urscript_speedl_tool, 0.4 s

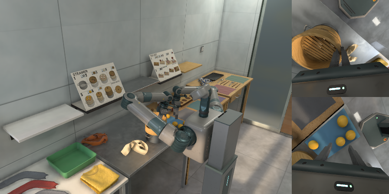R 292 1018 1885, 0 100 0, 9 0 -100, 70. L 104 944 1586, -26 97 -2, 8 0 -100, 9. Base. Camera 1126, 1 40 92, 100 -1 0

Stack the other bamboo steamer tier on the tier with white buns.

speedl(in_tool([0.000, 0.000, 0.000, 0.00, 0.00, 0.00]), a=5) # right
rq_move(116) # right
speedl(in_tool([0.006, 0.002, 0.021, 0.00, 0.00, 0.00]), a=5) # left
rq_move(255) # left
set_base([0.000, 0.000, 0.000])
